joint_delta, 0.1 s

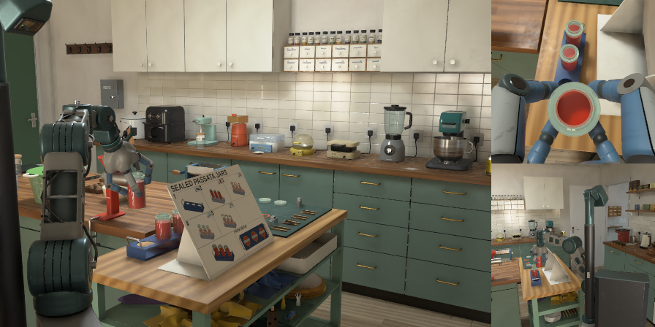R joints -98 19 23 67 37 55 134, 265 657 250, 42 39 -82, 7 -92 -40, 55, tips 0 -36 156, 38 0 156, 0 38 157, -37 0 157. Torso joints 579. Base. Camera 25 -865 578, 36 92 -17, 93 -37 1

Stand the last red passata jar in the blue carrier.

R522467611406538483525485t500518494i469504487m496465483r534504484 B500500500
